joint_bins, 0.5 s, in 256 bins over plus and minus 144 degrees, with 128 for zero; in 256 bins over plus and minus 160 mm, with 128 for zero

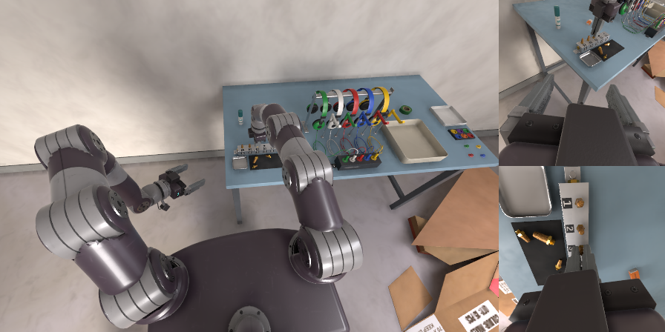R joints -2 73 14 42 0 46 -91, 630 -167 58, 10 0 -99, 99 6 10, 7. L joints 22 40 38 107 -71 -65 -7, 444 138 148, 56 -69 -45, -79 -62 -3, 94. Torso joints 779. Camera 13 -12 841, 53 -10 -84, -18 -98 0

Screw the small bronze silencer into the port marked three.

128 128 128 128 128 128 183 1 128 128 128 128 128 128 128 255 128
